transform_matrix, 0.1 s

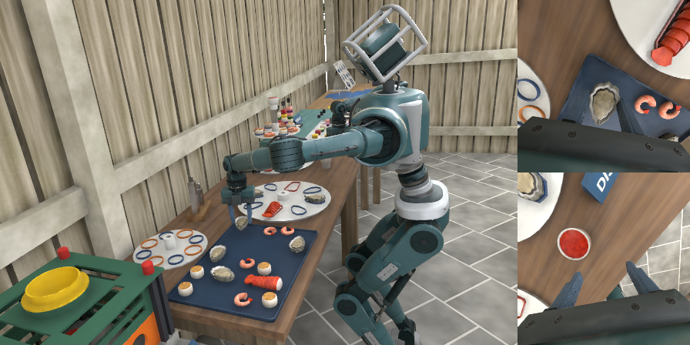R 276 -378 869, 1 2 -100, -70 -71 -2, 78. L 486 308 837, 0 0 -100, -96 -28 0, 48. Base. Camera -69 1366 1446, 38 -86 -35, -92 -37 -10
right matrix: 0.714 -0.700 0.009 0.276 -0.700 -0.714 0.015 -0.378 -0.004 -0.017 -1.000 0.869; gripper: 0.078
left matrix: 0.276 -0.961 0.005 0.486 -0.961 -0.276 -0.001 0.308 0.003 -0.004 -1.000 0.837; gripper: 0.048
base: 0.000 0.000 0.000

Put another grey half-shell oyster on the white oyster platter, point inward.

right matrix: 0.714 -0.700 0.009 0.275 -0.700 -0.714 0.016 -0.377 -0.005 -0.017 -1.000 0.869
left matrix: 0.335 -0.942 -0.002 0.491 -0.942 -0.335 -0.007 0.258 0.006 0.004 -1.000 0.846; gripper: 0.043
